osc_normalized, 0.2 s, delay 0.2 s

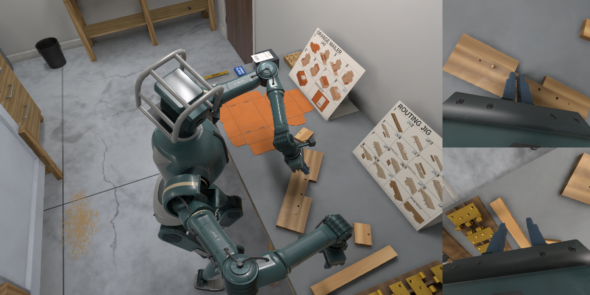R 471 -350 148, 0 -1 -100, -15 99 -1, 41. L 481 47 82, 49 -6 -87, -11 -99 0, 6. Base. Camera 228 -740 1176, -7 65 -76, 100 1 -8

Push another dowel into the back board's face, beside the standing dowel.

[0.000, 0.000, 0.000, 0.000, 0.000, 0.000, 0.26, 0.001, -0.003, -0.002, 0.000, 0.000, 0.000, 1.00, 0.000, 0.000, 0.000]
